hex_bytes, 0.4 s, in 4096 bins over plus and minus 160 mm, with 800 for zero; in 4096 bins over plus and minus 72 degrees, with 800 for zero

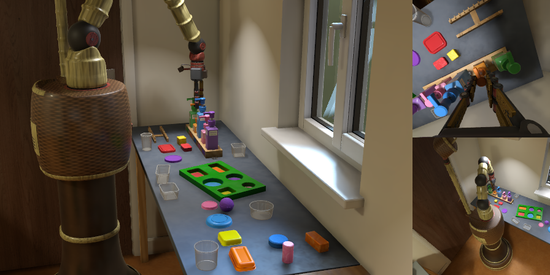R -43 683 2561, 1 100 -1, 17 1 99, 23. Camera 1633, 0 32 95, 100 0 0

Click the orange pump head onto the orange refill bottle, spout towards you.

80C7FE874800800800E33
